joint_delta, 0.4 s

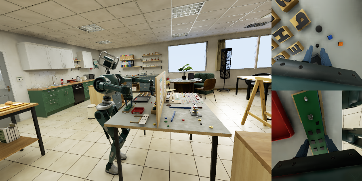R joints 82 15 -100 124 -104 84 20, 266 -6 47, 0 0 -100, -100 -1 0, 53. L joints 74 70 -83 65 -92 80 -140, 462 565 48, 0 1 -100, 71 -70 0, 26. Torso joints 413. Base. Camera 778 -1339 492, -29 94 -19, 96 28 -7

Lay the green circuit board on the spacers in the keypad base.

R491499489494486494499490
